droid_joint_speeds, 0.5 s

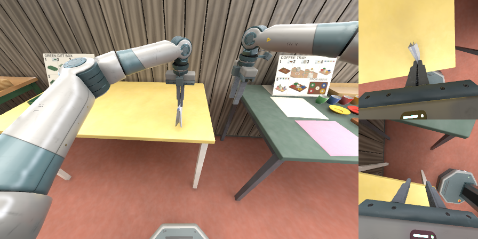R joints 119 38 -115 85 -67 86 -49, 666 -281 181, 0 0 -100, -100 0 0, 49. L joints 99 10 -86 74 97 -98 59, 669 -8 149, 0 0 -100, -11 -99 0, 3. Torso joints 554. Base. Head 0 41. Camera 140 -2 507, 75 0 -66, 0 -100 0

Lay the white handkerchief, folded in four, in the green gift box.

[0.00, 0.00, 0.00, 0.00, 0.00, 0.00, 0.00, 0.62, 0.01, -0.01, 0.01, -0.02, 0.01, -0.02, -0.01, 0.96, 0.000, 0.000, 0.000, 0.000, 0.00, 0.00]
